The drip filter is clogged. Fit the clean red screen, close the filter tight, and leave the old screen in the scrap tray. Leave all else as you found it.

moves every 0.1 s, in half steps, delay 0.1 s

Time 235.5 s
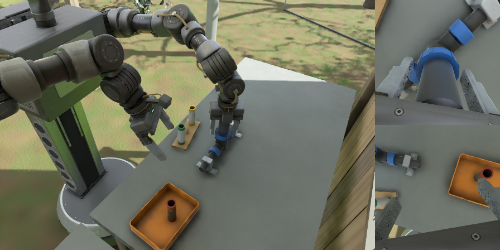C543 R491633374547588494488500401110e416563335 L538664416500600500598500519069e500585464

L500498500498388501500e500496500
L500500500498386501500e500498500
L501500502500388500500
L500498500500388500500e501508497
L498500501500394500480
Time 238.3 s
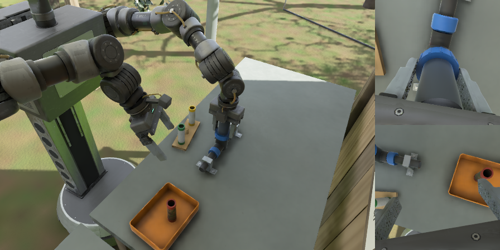C543 R491633373547588494488500401110e416563335 L538664416500600500577500436057e500581465

L500500500500614500500e499498503
L498500501500612500500e501500502
L498500501500614500500e501500502
L498500501500614500500e502500504
L498500501500612500500e501502502
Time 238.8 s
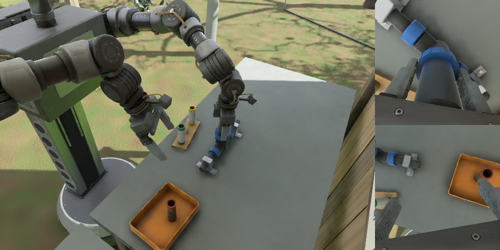C543 R491633373547588494488500401110e416563335 L538665415500600500475500403057e500581465

L498500501500612500500e503506501
L498500501500612500500
L498500501500614500500e501498502
L499500503500614500500e501500502
L499500503500612500500e503506501
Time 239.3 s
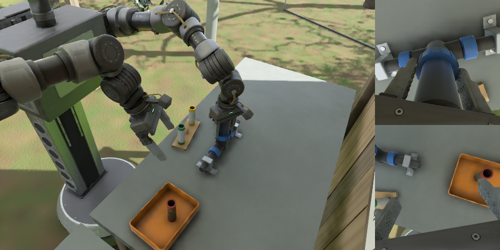C543 R491633373547588494488500401110e416563335 L538665415500600500405500469057e500581465

L501500502500612500500
L501500502500612500500e500500500
L501500502500614500500e500502500
L501500502500614500500e500500500
L501500502500606500512
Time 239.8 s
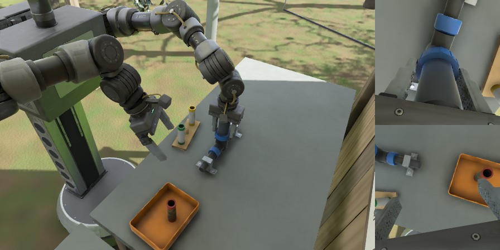C543 R491633373547588494488500401110e416563335 L538665415500600500424500565057e500581465

L501500502500570500500
L501500502500530500500
hold
hold
hold
hold
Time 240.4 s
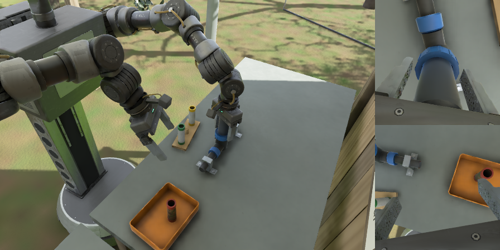C543 R491633373547588494488500401110e416563335 L538665416500600500448500585069e499579465

hold
L499498498500456500500
L499498498500410500500
L500500500500388500500
L501500502500386500500
L498500501500388500500
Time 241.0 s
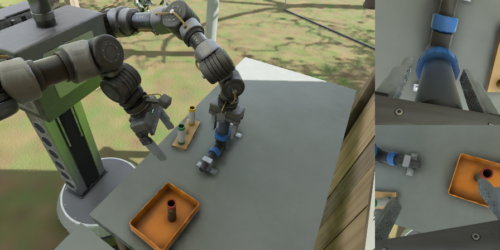C543 R491633373547588494488500401110e416563335 L539665415500600500408500539069e500583465

L498500501500388500500e501508497
L500500500500390500500
L500498500500388500500e499498498
L498500501500388500500e500498500
L498498501500388500500e500498500
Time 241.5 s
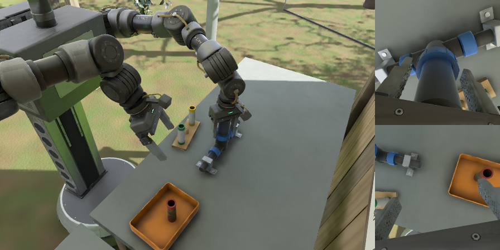C543 R491633373547588494488500401110e416563335 L539664416500600500418500443069e501585465

L498500501500388500500e500498500
L500498500500388500500e499498498
L500500500500386500500e499500498
L500500500500386500500e500502500
L500500500500388500500e498496501
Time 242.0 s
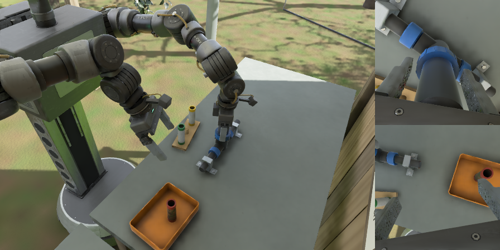C543 R491633374547588494488500401110e416563335 L538664416500600500495500400069e501585464

L500500500500388500500e498496501
L500498500500388500500e498496501
L500496500500386500500
L500498500500386500500e500502500
L498500501500388500500e501498502
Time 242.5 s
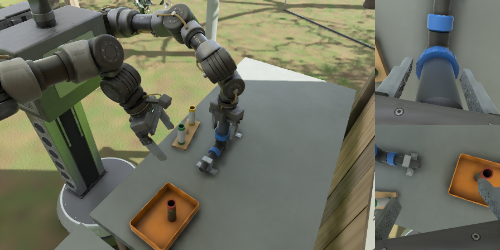C543 R491633374547588494488500401110e416563335 L538664415500600500587500451069e500585464

L498500501500388500500e501498502
L500500500498386501500e502504499
L500500500498388501500e500498500
L501500502500386500500e500498500
L498498501500388500500e500498500
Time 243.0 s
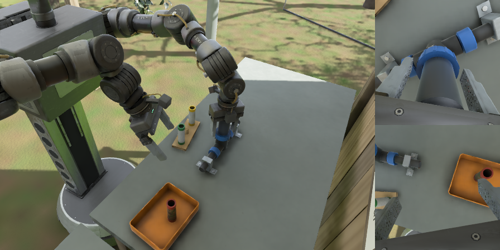C543 R491633374547588494488500401110e416563335 L538664415500600500592500539069e500585464

L500498500500388500500
L500500500500388500500e499506498
L500500500500396500480
L500498500498430501500
L498500501498470501500
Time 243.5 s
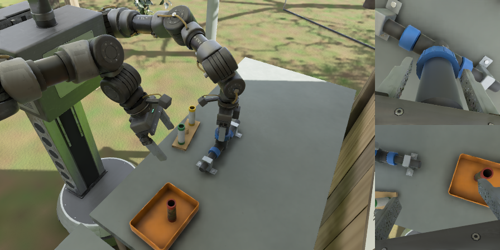C543 R491633373547588494488500401110e416563335 L538664415500600500511500599069e501586464

hold
hold
hold
hold
L500500500500500500490
hold
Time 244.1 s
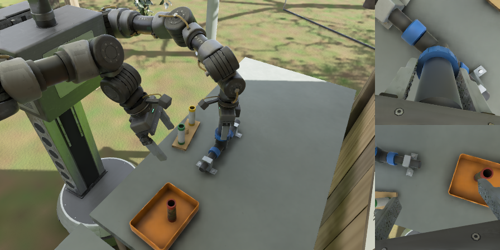C543 R491633374547588494488500401110e416563335 L538664415500600500504500600056e501586464

hold
L500500500500546500500
L500500500500590500500e497478503
L500500500500610500500
L500500500500612500500
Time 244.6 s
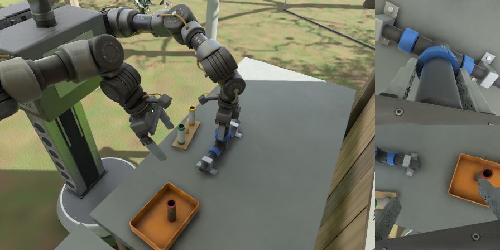C543 R491633374547588494488500401110e416563335 L538664416500600500552500585056e500583465

L500500500500614500500
L500500500500614500500e496488502
L500500500500616500500e498496501
L500500500499614498500e503504501
L500500500499614498500
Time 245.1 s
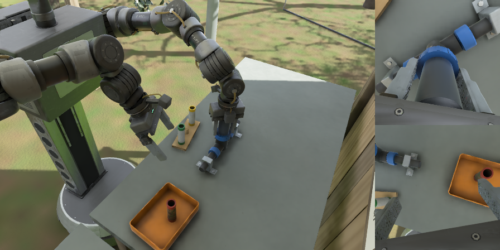C543 R491633373547588494488500401110e416563335 L538664416500600500600500499056e500581465

L500500500499612498500e501498502
L500500500499614498500e500498500
L500500500499614498500e502498504
L500500500499614498500e502498504
L500500500499614498500e503504503
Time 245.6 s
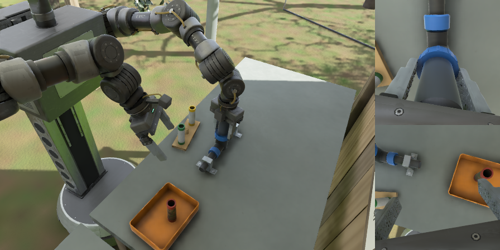C543 R491633373547588494488500401110e416563335 L538664416499600500552500414056e499581465

L500500500499614498500e503502503
L500500500499614498500e502498504
L500500500500616500500e500496504
L500500500498616501500e502498504
L500500500498614501500e504502505
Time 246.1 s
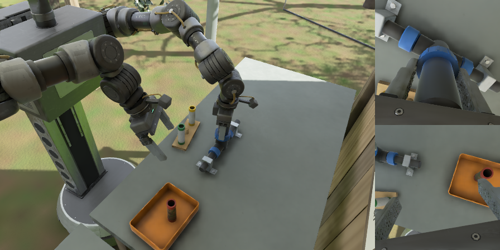C543 R491633373547588494488500401110e416563335 L538664416500600500453500412056e499580465

L500500500498612501500e503502503
L500500500500612500500e502500504
L500500500500610500500e502502504
L500500500500592500500
L500500500500572500500e501500502
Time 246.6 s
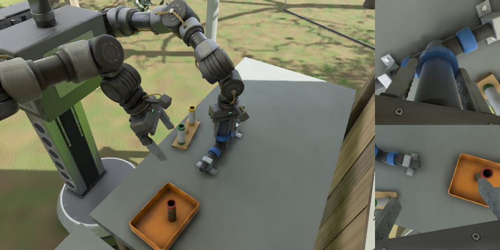C543 R491633373547588494488500401110e416563335 L538665416500600500401500487056e500581465

L500500500500562500500
L500500500500562500500e501500502
L498500501500564500490
L500500500500560500500e500502500
L500500500500548500500
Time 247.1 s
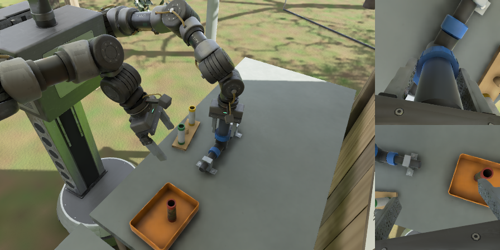C543 R491633374547588494488500401110e416563335 L538665416500600500407500538057e500580465

L500500500500532500500
L500500500500526500500
L498500501500524500500
L500500500500524500500e501500502
L500500500500522500500
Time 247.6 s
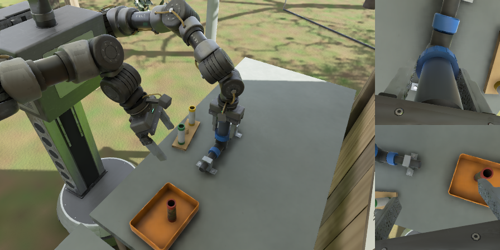C543 R491633374547588494488500401110e416563335 L538665416500600500418500557057e499580465

L500500500500516500500
hold
hold
L500500500500502500528
hold
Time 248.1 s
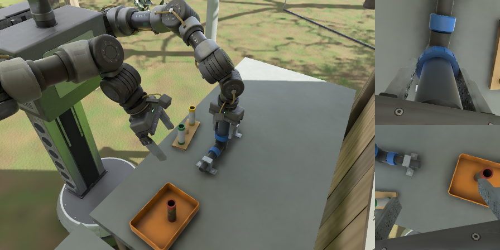C543 R491633374547588494488500401110e416563335 L538665415500600500421500562057e499580465

hold
hold
hold
hold
L498496501499500498506
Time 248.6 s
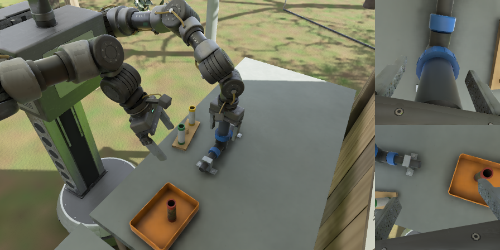C543 R491633373547588494488500401110e416563335 L538665415500600500422500562085e499580465

L500472500497500497500
L502442499493500494511
L502414499489500489500e503446538
L502398499488500486508
L497390503486500486500
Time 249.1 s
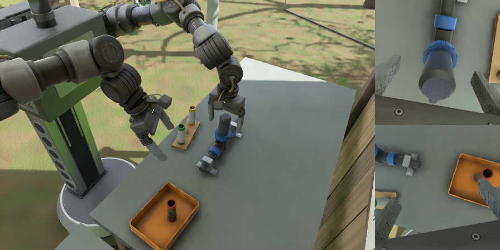C543 R491633373547588494488500401110e416563335 L539649415507599493422510562110e500569473

L489392511485500485500
L472408527485500485500
L459424541483500485500
L462446540486500488500
L473466529491500493500
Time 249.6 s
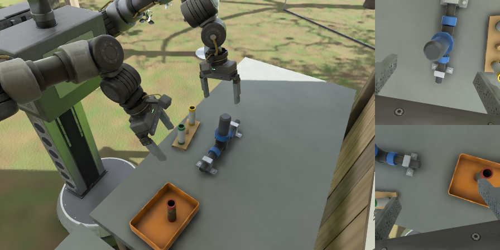C543 R491633374547588494488500401110e416563335 L532627422521596479425529559110e500553495

L486486512497500497500
hold
hold
hold
hold
